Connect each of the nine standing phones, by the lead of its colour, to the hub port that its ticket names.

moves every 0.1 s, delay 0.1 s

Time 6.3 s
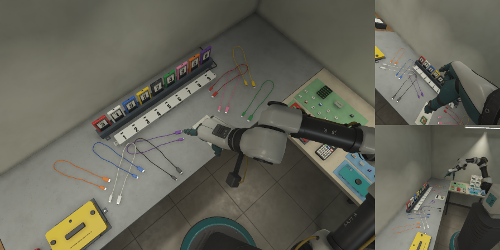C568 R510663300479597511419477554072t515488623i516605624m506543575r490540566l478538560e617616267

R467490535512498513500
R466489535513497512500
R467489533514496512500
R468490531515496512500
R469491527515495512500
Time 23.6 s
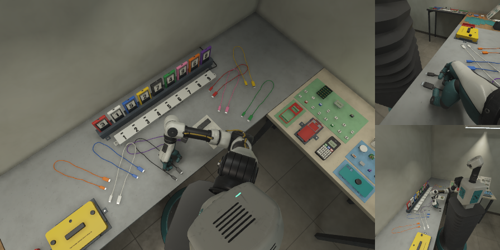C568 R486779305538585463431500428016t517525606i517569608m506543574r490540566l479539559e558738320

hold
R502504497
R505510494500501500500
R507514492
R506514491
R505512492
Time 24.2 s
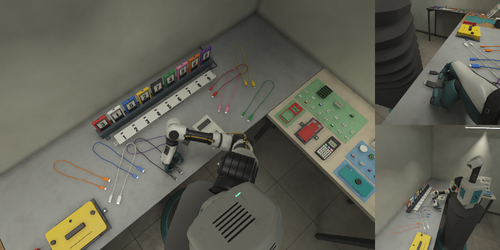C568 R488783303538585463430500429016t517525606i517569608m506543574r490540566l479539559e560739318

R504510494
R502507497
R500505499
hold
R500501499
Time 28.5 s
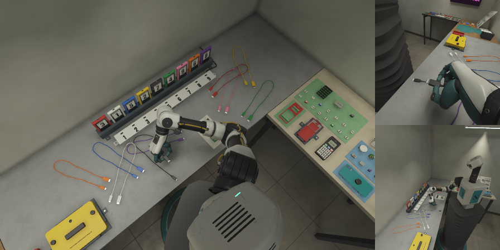C568 R473766312529588462428494431005t519532607i518559608m506544563r490542556l478542551e552735328

R466466518499505507500
R464460520498506508500
R463452520497506509500
R465446517496505510500
R469440512495504510500
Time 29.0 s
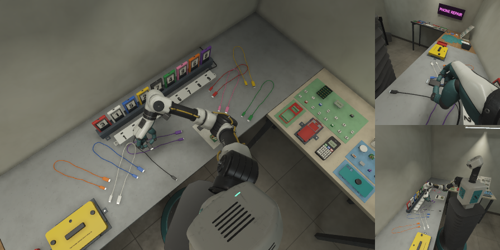C568 R454745322513589456423481439005t519532607i518559608m506544563r490542556l478542551e540729336

R476439507494502509500t499503498
R481439503494501509500t499504497i501492496
R484438501494500509500t499503498i501493497m500501500
R486437499493500509500t499502498i501494497
R488436498492500509500
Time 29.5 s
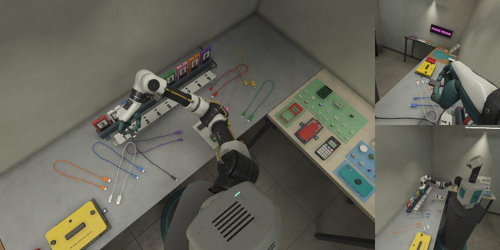C568 R442713326497585447427462444005t519532607i518559609m506545563r490542556l478542551e529719344

R492434495492499509500t499503498i501493496
R497432492492498509500i501492496
R503432488493497508500t500505497i502491495
R507434485494496508500t500506496
R510437484494495508500t500507496i502490494
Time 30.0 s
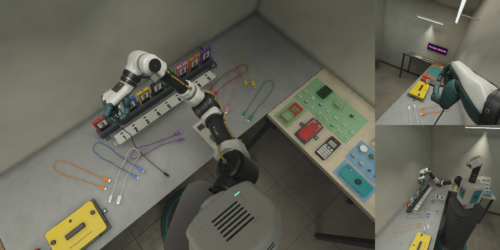C568 R440679322487575436436444448006t518532607i518559608m506545563r490542556l478542551e520708350

R511441485494495507500i502489494
R512447486495496506500
R513452487496496505500l500500499
R512459488497497505500
R510464490497498505500
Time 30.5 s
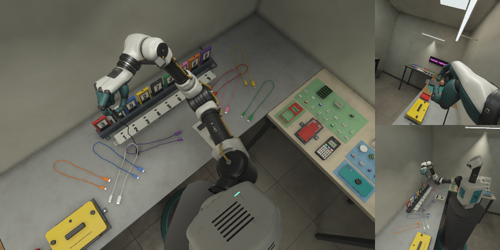C568 R446651315484568429447433448005t519532607i520559609m506545563r490542556l478542551e514697353

R507466492496499505500
R505466495495499504500
R503470497496500504500
R502476497497500503500
R501483498498500502500
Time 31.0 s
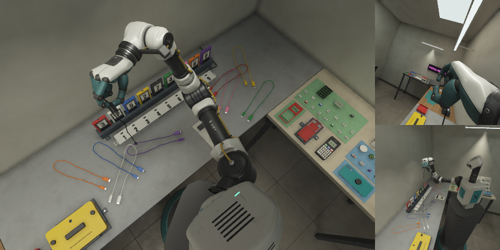C568 R448634313479562424453426452005t519532607i520559609m506545563r490543556l478542551e509690353

R500489498498500502500
R500494498
R501497498
hold
hold
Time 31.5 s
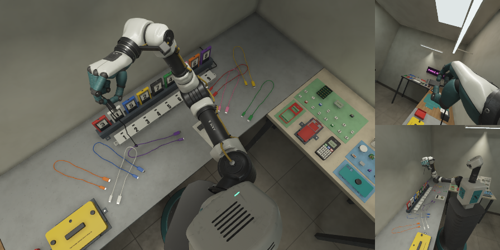C568 R448631313478560423455424454005t519532607i520559609m506545563r490543556l478542551e508689353

hold
hold
hold
R501498497
hold
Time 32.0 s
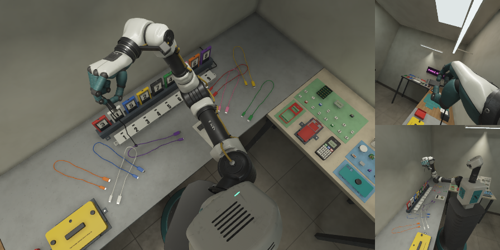C568 R448631313478560423455424454005t519532607i520559609m506545563r490543556l478542551e508689353

hold
hold
R501499498
hold
B499497493
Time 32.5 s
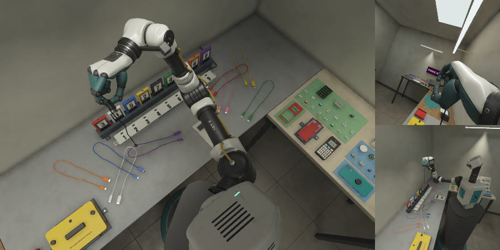C568 R448631312478560423455424454005t519532607i520559609m506545563r490543556l478542551e508689353

B496490479
B492482461
B489475447
Rt500504498i500493496r500501499 B488472441
Rt500502498i500494496 B488473442
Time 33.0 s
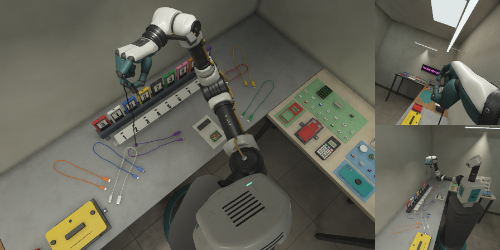C568 R466631328468560426449424460005t519532607i520559609m506545563r490543556l478542551e528688360

Rl501500501 B490478452
Ri501494497r500500501 B493484466
B497492483
B499496488
B499491477
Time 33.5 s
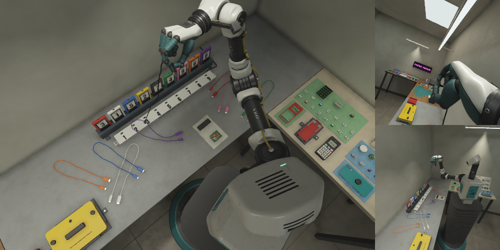C568 R487630341458560431444424467006t519532607i519559608m506545563r490543557l478542551e553689365

B497481460
B496474448
B495471441
B495472442
B496477451
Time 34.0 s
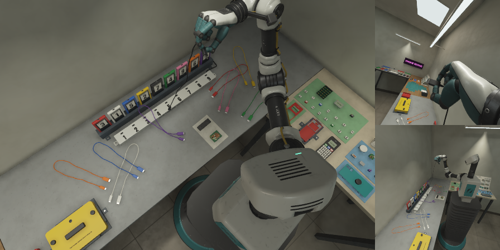C568 R514631359447559439439424478006t519532607i519559608m506545563r490543557l478542551e582688368

B498485467
R490497492501500499500 B499494485
hold
hold
hold
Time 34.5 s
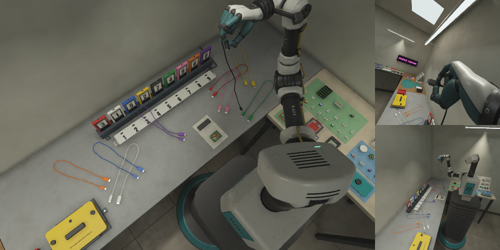C568 R525630362442560445437424483006t519532607i519559608m506545563r490543557l478542551e597689368

hold
hold
hold
hold
R497498497
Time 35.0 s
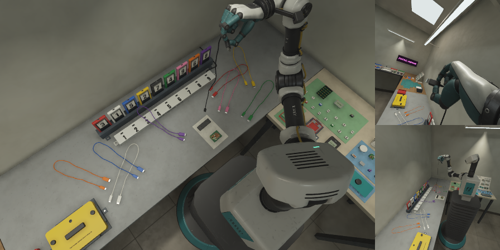C568 R527631363442560444437424483006t519532607i519559608m506545563r490543557l478542551e599689368

hold
hold
hold
hold
R505498493501497498500
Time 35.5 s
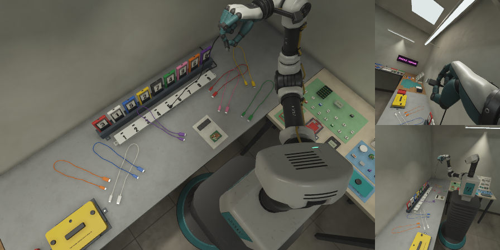C568 R526631363442560444437424483006t519532607i519559608m506545563r490543557l478542551e598689368

R511498488502494496500
R518502485503491494500
R522508486502489492500
R521516497500492491500
R517522510498496492500t499502498i501493496
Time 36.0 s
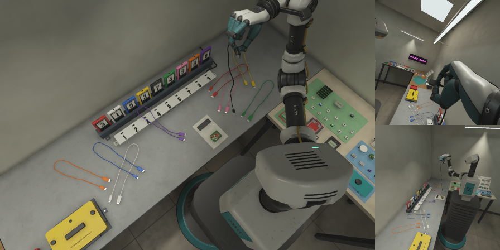C568 R535633358456566439433431472006t519532607i519559608m506545563r490543557l478542551e600686368

R514523521496500493500i501494497r500500499
R512521525496502494500
R514519523498501494500
R518517519499499495500
R521521519499498495500t499503498i501493496
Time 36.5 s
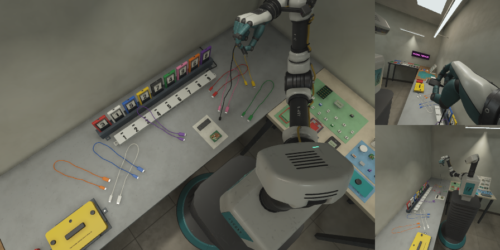C568 R543645369464568436426437476006t519532607i519559608m506545563r490543556l478542551e607688366

R521527523498500495500t499501499i501494497
R518536532497505495500t499502498
R513544541497510496500t499501499
R508549545498513497500i500494497
R503552545500514497500t499503498i500493496
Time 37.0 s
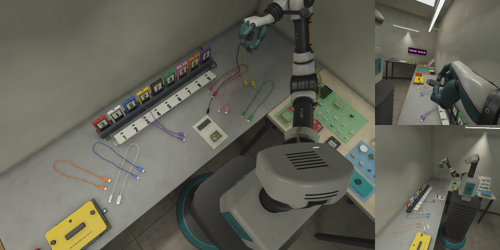C568 R553664387463567435420442486006t519531607i519559608m506545563r490543556l478542551e614691364

R497552541504514498500t499504498
R492554537507512499500t500505497i502492495
R487554531511510500500t500506497i502491495
R482554526514508501500t500507496i502490494
R478554520517506501500i502489494l500500499
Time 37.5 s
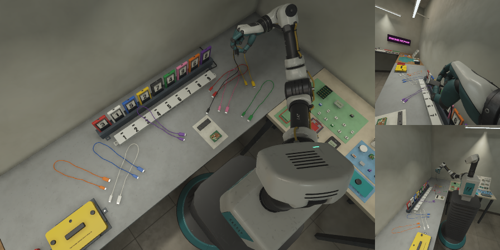C568 R549694408452573451417444498006t519532607i519559608m506545563r490543556l478542551e611698362

R475554516519505501500
R472555513521504501500
R469554511523502502500
R465553507527500502500
R461552504530499502500
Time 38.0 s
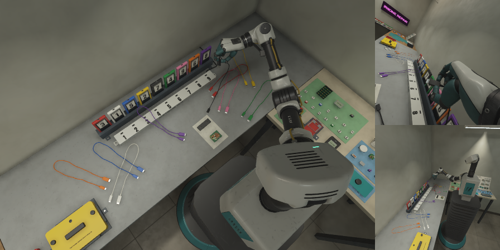C568 R535724418447583483419445482005t519532607i519559608m506545563r490543556l478542550e603710359

R460548500531498502500
R460544497532497503500
R463539495532496502500
R466535493530496502500
R470531493528497502500
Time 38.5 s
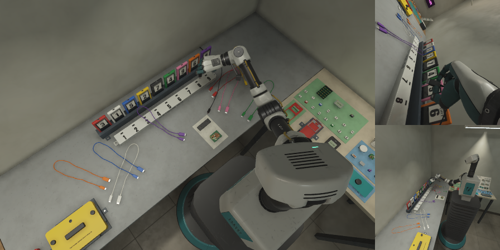C568 R514748420444578526422461451005t519532607i519559608m506545563r490543556l478542550e592725350

R474528492525498502500t499504497i501492495
R480522493521499500500t499501498i500494497
R485518493518499499500l500500501
R488516494517499499500
R489515494516499499500
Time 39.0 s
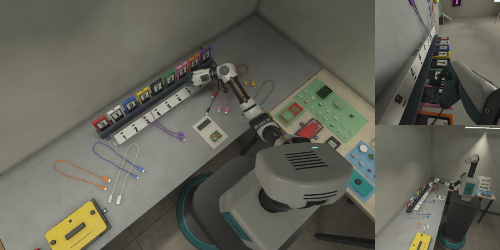C568 R502762418442560554425485436006t519531606i518559608m506545563r490543556l478542551e584736338

R490513495513499498500
R492511496510499498500
R494507497507499498500
R496504497504499499500
R498500498502500500500
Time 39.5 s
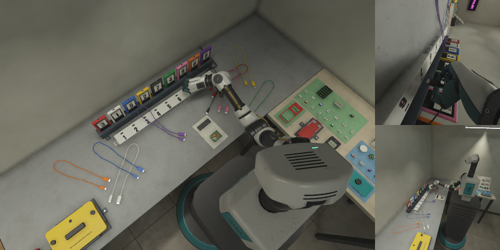C568 R498767417442552562426498433006t519531606i518559608m506545563r490543556l478542551e580739334

R500499499501500500500
hold
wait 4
R500497499
hold
hold
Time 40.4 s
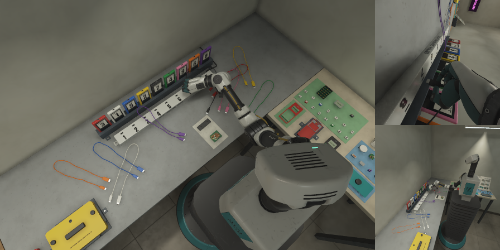C568 R498768417442552563426499433006t519531606i518559608m506545563r490543556l478542551e580739334

hold
R499503497501500501500
R499508496502501501500
R499508496
R499504498
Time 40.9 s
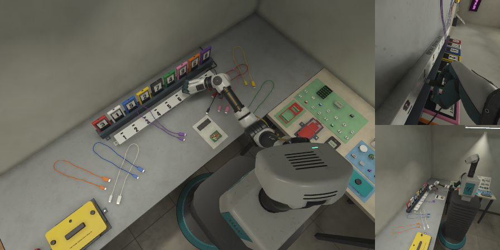C568 R498770416442550564425499433006t519531606i518559608m506545563r490543556l478542551e580740333

R500503499
R500502499
R500501498
hold
Rt499503498i501493496
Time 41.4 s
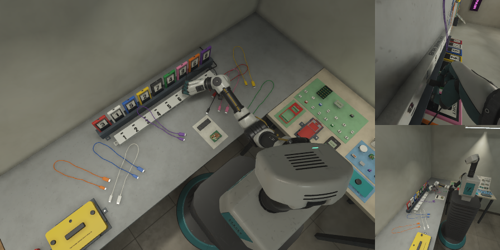C568 R498772416442550564425499433006t518531606i518559608m506545563r490543556l478542551e580740333

Rt500504498
Rt500505497i502492495
R500500499500499501500t501511495i503486492m500499501r500500501
R500501499499500502500t502519489i505479485l501500501
R500503499498500503500t503523486i506475481l501500500
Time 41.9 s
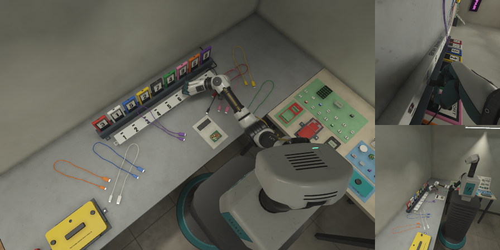C568 R498772416441550564426498433005t518532607i518559608m506545563r490543556l478542551e580740333

R500505499497500504500t503524485r500500499
R501507500496500504500t503525484i506474480m500501499
R501509500495500505500
R501510500496500504500t504524485
R501509500
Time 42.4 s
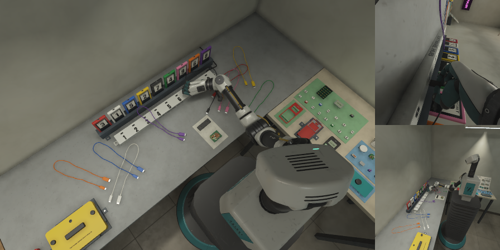C568 R498774416438549561426488434005t515533606i518560609m506545563r490543556l478542551e581739334

R500506500
R500507499
hold
R500508499499500500500
hold
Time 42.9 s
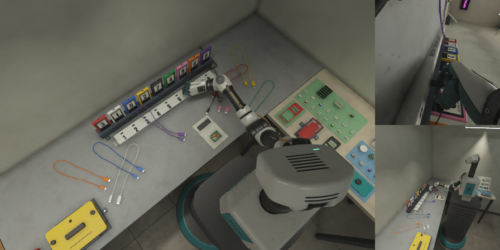C568 R498774416437548561426487434005t515533606i518560609m506545563r490543556l478542551e581739335

hold
R500503499t506518490i505478485
R500499498500500500500t502507497i501491496
R500498499t500499500i500501500
Rt500496501i500503500
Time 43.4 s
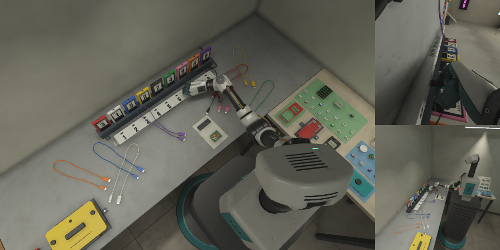C568 R499774416437548561426486434005t514533607i518560609m506545563r490543556l478542551e582739335

Rt500494501i500506500
R500498498t501490501i499510498m500499505r500499502l500499501
R501496497t502495500i499507499m500498507r500498506l500498505
R504494495t502498499i499503499m500498507r500499504l500499504
R509491490t502501499m500500506r500499503l500499503
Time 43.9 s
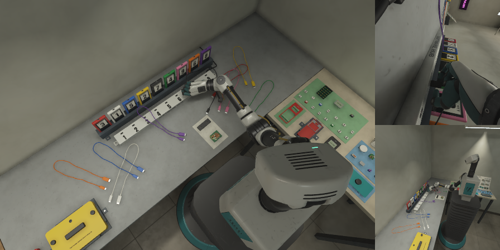C568 R499774416437548561426486434018t515524607i517570608m506544568r490541560l478540554e582739334

R514488485m500500504r500500502l500500502
R517486483i500499500m500500503
R515486484m500500502r500500502
R509491490r500500502l501500502
Rr500500502
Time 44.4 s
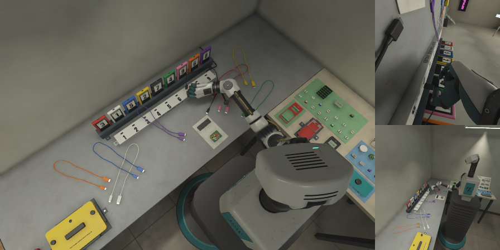C568 R506768409437548561426486434016t517525606i517569608m506543574r490541563l478540557e593742329

Rr500500502
R499499499l500500501
Rr500499501
R497497493499498499500r500499501
R492494482495496499500l500499501
